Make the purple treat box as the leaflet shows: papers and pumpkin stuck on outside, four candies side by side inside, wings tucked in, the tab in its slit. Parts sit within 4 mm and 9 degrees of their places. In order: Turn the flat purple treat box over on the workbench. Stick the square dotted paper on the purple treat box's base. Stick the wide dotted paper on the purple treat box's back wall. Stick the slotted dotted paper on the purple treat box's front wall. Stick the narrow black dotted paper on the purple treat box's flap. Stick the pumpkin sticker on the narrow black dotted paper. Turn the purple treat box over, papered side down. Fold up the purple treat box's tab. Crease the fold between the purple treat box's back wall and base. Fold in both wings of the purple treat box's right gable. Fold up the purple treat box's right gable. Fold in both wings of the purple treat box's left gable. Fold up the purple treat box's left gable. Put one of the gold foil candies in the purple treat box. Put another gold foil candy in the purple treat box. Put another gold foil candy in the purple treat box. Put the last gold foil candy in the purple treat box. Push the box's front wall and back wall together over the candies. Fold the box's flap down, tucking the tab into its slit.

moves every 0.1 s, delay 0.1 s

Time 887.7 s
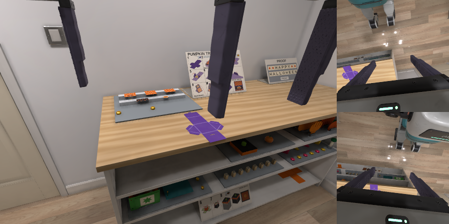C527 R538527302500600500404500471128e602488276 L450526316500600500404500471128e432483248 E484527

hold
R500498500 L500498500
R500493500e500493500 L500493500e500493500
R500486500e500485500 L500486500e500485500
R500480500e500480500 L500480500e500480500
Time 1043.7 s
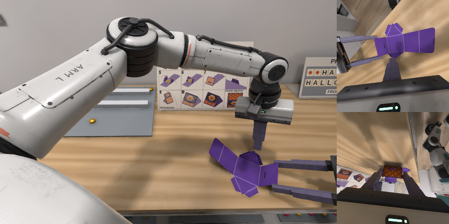C543 R586620306430559540450500413075e624577204 L578611325524596486416527548000e489532325 E531543

R501499501497500502500 L490499480504500506540
R502498502493500504500 L479498461507500512540
R501497502492500505500 L474498453509500515540e514472485
R501497503492500504500 L474503457508500514540e518476482
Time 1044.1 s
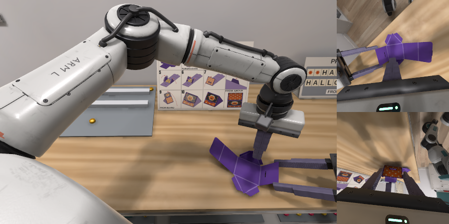C543 R587619306427558536451492413075e624576207 L573611314513599493414515549010e491527323 E531543

R502497503492500504500 L480519467506500510540
R502498503492500504500 L486534479503500506540
R500499502495500503500 L493531488500500502528
L497519494
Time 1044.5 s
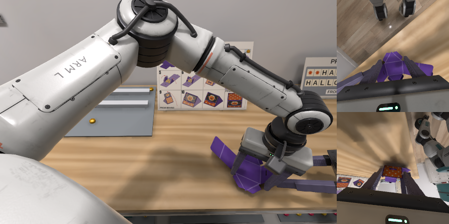C543 R587618307423557529452479415075e623575214 L565621301500600500413500549089e498525318 E531543

L498512497
L499510498
L500507499
hold
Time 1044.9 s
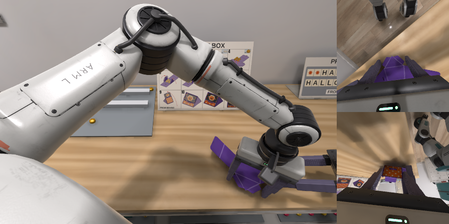C543 R587618307423557529452479415075e623575214 L564626300500600500413500549089e498527318 E531543

hold
hold
L500500500500500500491
hold
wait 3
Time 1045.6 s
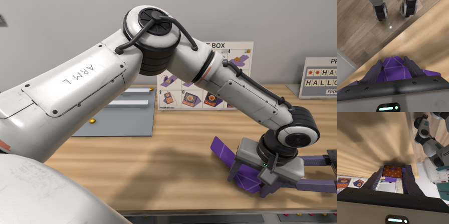C543 R587618307423557530452479415075e623575214 L564626300500600500413500549081e498527318 E531543

hold
L500498500
L500497501
L501497501
hold
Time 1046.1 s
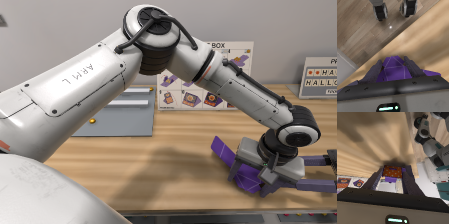C543 R587618307423557530451479415075e623575214 L564625300500600500413500549081e498527318 E531543

L500499500
hold
hold
hold
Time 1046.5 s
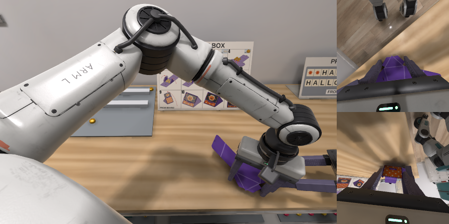C543 R587618307423557530451479415075e623575214 L564625300500600500413500549081e498527318 E531543

L501498500500500500490
L501496500500500500490
L501496501500500500490
L500496501
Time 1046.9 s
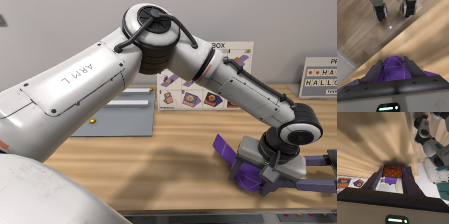C543 R587618307423557529452479415075e623575214 L565624300500600500413500549080e498526318 E531543

L500496501
L500497500500500500468
L501498500
hold
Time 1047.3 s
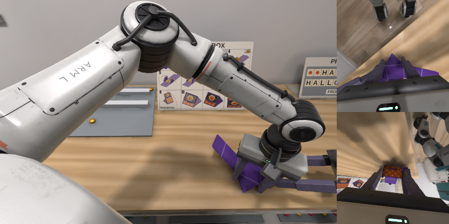C543 R587618307423557529452479415075e623575214 L565623301500600500413500549040e498526318 E531543

L500500500
hold
hold
R500500500 L500500500
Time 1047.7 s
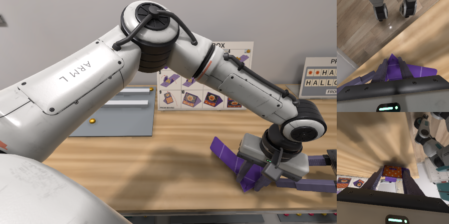C543 R587618307423557530451479415075e623575214 L565622300500600500413500549039e498526318 E531543

L500498500
L499493499
L498489497
L496489493
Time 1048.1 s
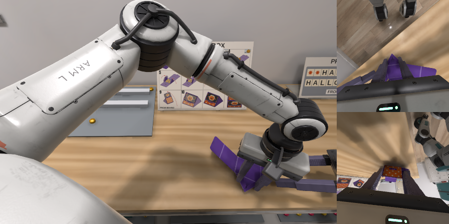C543 R587618307423557530451479415075e623575214 L564620300500600500413500549039e497524318 E531543

L495492491
L497496494
L499499498
hold
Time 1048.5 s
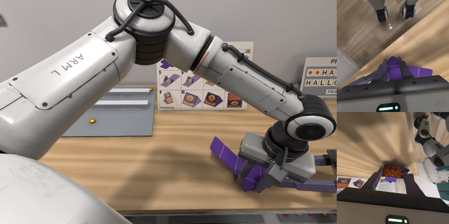C543 R587618307423557530452479415075e623575214 L563618298500600500413500549039e496522318 E531543

hold
L499500497496500493461
L498499494492500486500
L496498493490500483500
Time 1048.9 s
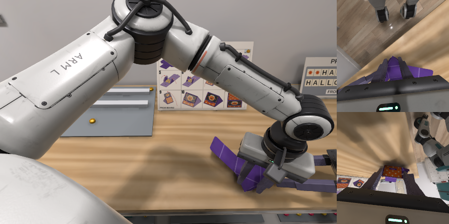C543 R587618308423557530452479415075e622575215 L563618297504600498413504549039e494522320 E531543

L497498492490501483500e462505520
L497499491490500483500
L497502492491500485500
L496515493494500491500
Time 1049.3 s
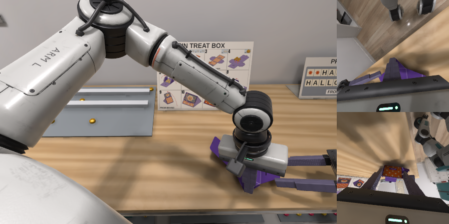C543 R587618308423557530452479415075e623575214 L561617293532593482419537546000e473526331 E531543

L497525494
L500520497
L502507503
L504492509
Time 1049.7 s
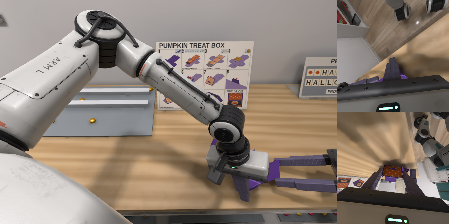C543 R587618307423557530452479415075e623575214 L561624291537591479421542545000e473531332 E531543

R500500500501500499500 L507482513
R499501498503500498500 L510484517
R499502497506500497500 L510492517e500500500
R498503497508500496500 L510499517e502504500
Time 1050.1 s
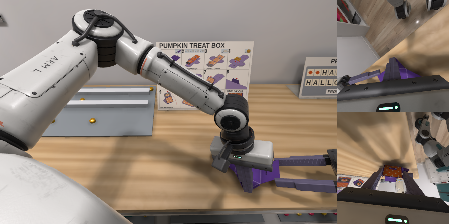C543 R587618307424558531451481415075e623576213 L563619296537591479421542545000e472531332 E531543

R498503497508500496500 L509503516e503506500
R499503498508500495500 L508506514e503507500
R499503498507500496500 L508508514e506507499
R499502498505500498500 L508510513e506509499
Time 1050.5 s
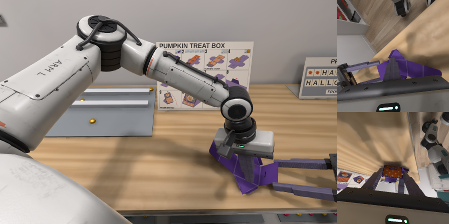C543 R586620306428558538450495413075e624577206 L567620303537591479421542545000e474533332 E531543

L507511512
L504507508
R500500500 L501501502
L497490494
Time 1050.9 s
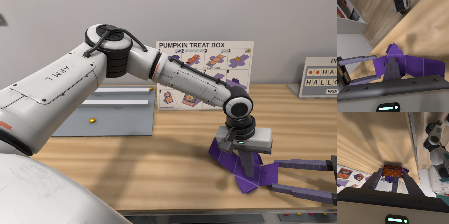C543 R586620306429558541450500413075e624577204 L570624308536591479421542545000e476537331 E531543

L494481489
L493479490502500504500
L494481494504500507500
L495483494505500509500
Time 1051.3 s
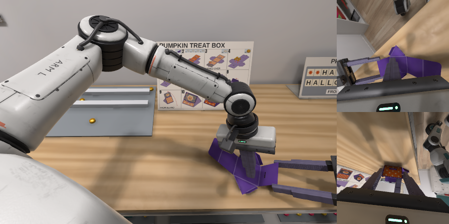C543 R586620306429558541450500413075e624577204 L568616305533592481420538546000e476529330 E531543

L495485495505500509500
L497490497503500506500
hold
hold
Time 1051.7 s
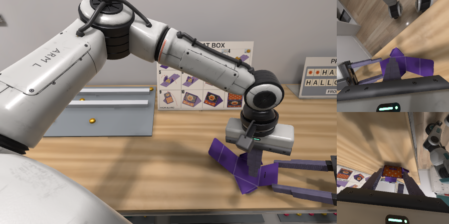C543 R586620306429558541450500413075e624577204 L566611303524596486416528547000e480524328 E531543

hold
hold
R501499502495500502500 L491504483498500495500e488497504
R502497503491500504500 L484507468495500491500e477498508
R501497504490500505500 L483512467494500490500e478503508
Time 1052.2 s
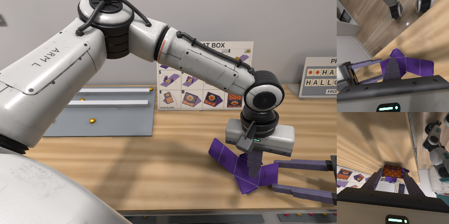C543 R587619306428558538450495413075e623576208 L564613298528595484418532547000e475524330 E531543

R502497504490500506500 L487517475495500492500
R502497504490500506500 L493523486
R502497504490500505500 L499525497
R502497503490500505500 L504518506
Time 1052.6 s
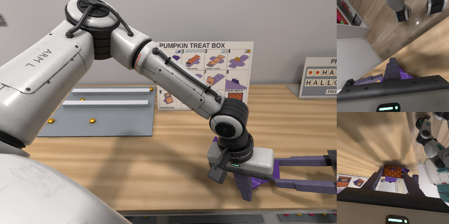C543 R587618308423557529452477416075e622575216 L559620289537591479421542545000e473528331 E531543

R502497503491500505500 L506510512
R501498502494500503500 L505501509
R500499501498500501500 L503494505
L502490504
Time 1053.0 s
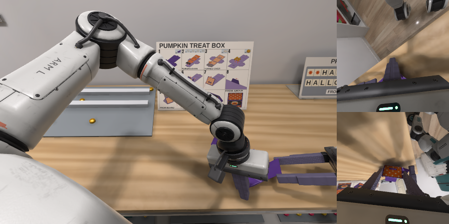C543 R588617309420555523453465419075e621574222 L561624293537591479421542545000e473531331 E531543

R500501500 L503488504
R499502499503500498500 L503488505
R498502497507500496500 L504490507e498496500
R498502496510500495500 L506494511e500499500
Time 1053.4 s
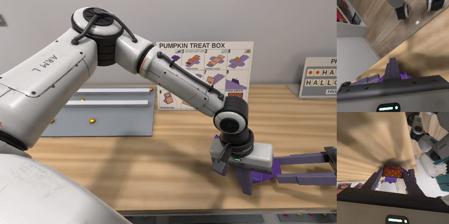C543 R588617309420556524453467418075e621574221 L562619294537591479421542545000e472529331 E531543

R498503495511500494500 L509498515e502503500
R497504495512500494500 L510503516e504507500
R497504496512500494500 L509506515e504508500
R498503497510500495500 L508508514e504509500
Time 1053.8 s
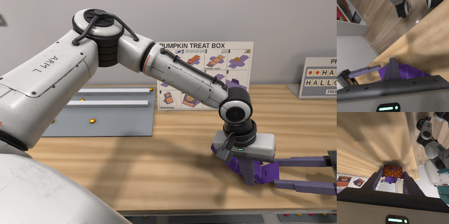C543 R587619307426558535450488414075e624576208 L566619301536591479421542545000e473532331 E531543

R499503497508499496500 L508509514e504510500
R499502498505499497500 L508510514e504511500
L507511512e506509499
L504507507
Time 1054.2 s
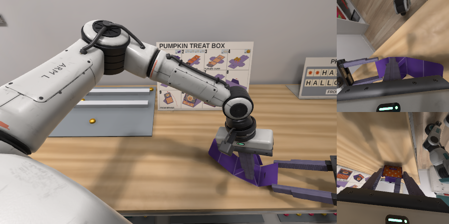C543 R586620306429558540450500413075e624577204 L569622306536591479421542545000e475535332 E531543

L501501502
L497491496
L494482490
L493479490502500503500
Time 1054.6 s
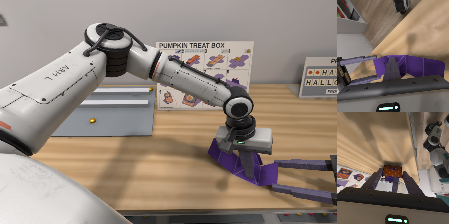C543 R586620306429558540450500413075e624577204 L570622307536591479421542545000e475535331 E531543

L494481493504500507500
L495483494505500509500
L495485495505500509500
L497490497503500506500
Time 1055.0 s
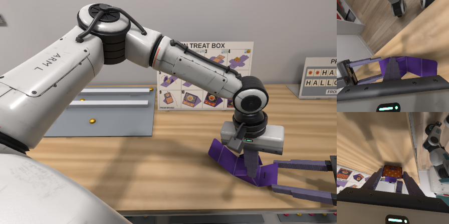C543 R586620306429558540451500413075e624577204 L567614304529594484418533546000e477527329 E531543

hold
hold
hold
hold
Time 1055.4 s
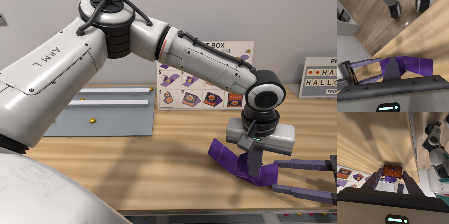C543 R586620306429558540451500413075e624577204 L566611303524596486416528547000e480524328 E531543

L488491515500500500536
L475483530e469490508
L467484538
L464491540
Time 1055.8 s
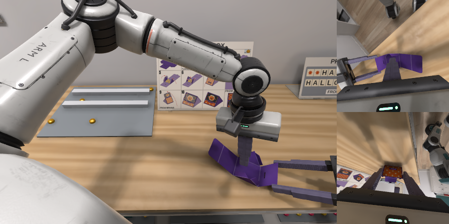C543 R586620306429558540451500413075e624577204 L557606313524596487416528547004e469522331 E531543

L462495540
L459497537e459504505
L454499532501500502500e459500501
L450501527502500503500e460498498
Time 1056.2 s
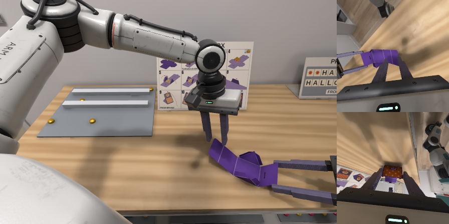C543 R586620306429558540451500413075e624577204 L542605328524596486416528547036e455523333 E531543

L448503522502500504500
L447504519502500504500
L446505517502500504500
L446505517501500504500e461505490
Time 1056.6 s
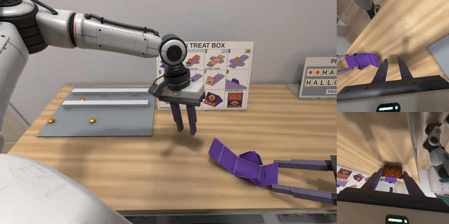C543 R586620306429558540451500413075e624577204 L519606337520597489415523548036e436524331 E531543

L446505518501500504500e461504487
L446504517502500504500e462506485
L446505517502500504500e464509484
L446505517502500504500e467510483
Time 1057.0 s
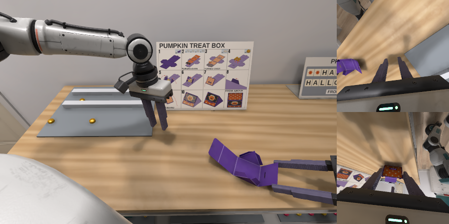C543 R586620306429558540451500413075e624577204 L492608345515599492414517549036e414528324 E531543

L446505518502500504500e468511481
L446504518502500504500e470512480
L446504518502500504500e475511481
L446505518502500504500
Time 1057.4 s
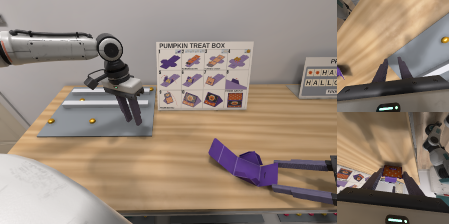C543 R586620306429558540451500413075e624577204 L468610353510599495414511549036e400533315 E531543

L446505517502499504500
L446504517502499505500
L446504518502500505500
L446505518502500504500
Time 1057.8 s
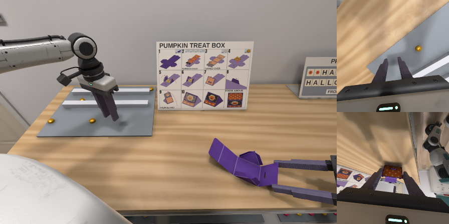C543 R586620306429558540451500413075e624577204 L445612361505600497413505549036e392539307 E531543

L446505518502500504500
L449504516502500504500
L469502510
L490501503
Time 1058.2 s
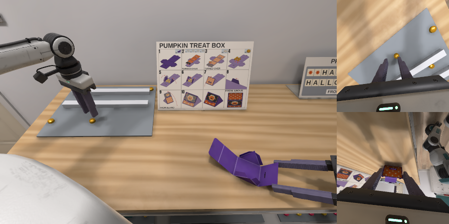C543 R586620306429558540451500413075e624577204 L425614367501600500413501549036e388542301 E531543

L500500501
hold
hold
hold
L498515502
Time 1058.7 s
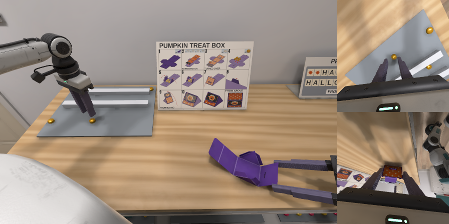C543 R586620306429558540451500413075e624577204 L425614367500600500413500549036e388542302 E531543

L496529503
L497531502
L499523501
L500512500
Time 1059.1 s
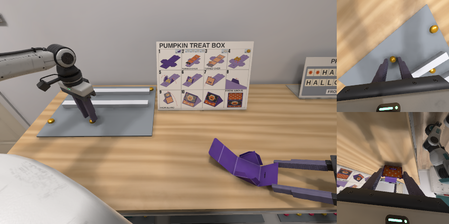C543 R586620306429558540451500413075e624577204 L424623368500600500413500549036e389542303 E531543

hold
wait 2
L500500500500500500497
hold
hold
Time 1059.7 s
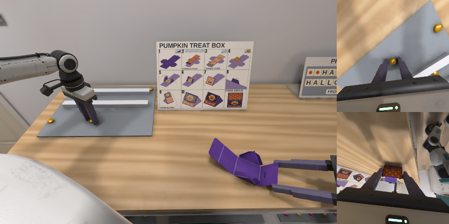C543 R586620306429558540451500413075e624577204 L424626368500600500413500549036e389542303 E531543

hold
L500500500500500500497
hold
L500500500500500500497
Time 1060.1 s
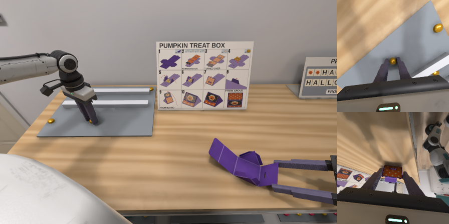C543 R586620306429558540451500413075e624577204 L424626368500600500413500549030e389542303 E531543

hold
L500500500500500500497
hold
L500500500500500500497
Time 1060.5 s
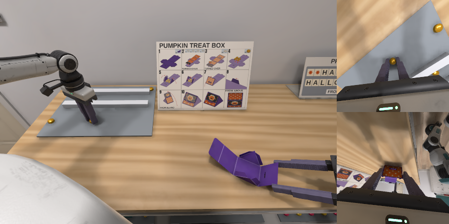C543 R586620306429558540451500413075e624577204 L424626368500600500413500549024e389542303 E531543

hold
L500487500500500500497
L500465500500500500497
L508454498500500500497
L521457493500500500497
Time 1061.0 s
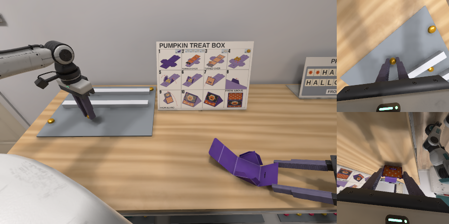C543 R586620306429558540451500413075e624577204 L424616368500600500413500549023e388542302 E531543

L535470490500500500497
L546486487
L552497485
L553500484499500500500e519485520
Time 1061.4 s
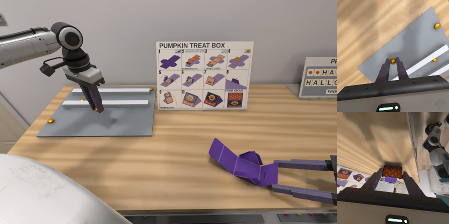C543 R586620306429558540451500413075e624577204 L443606362500600501413500549023e392539307 E531543

L553499484
L553498485
L553499484
L553499485
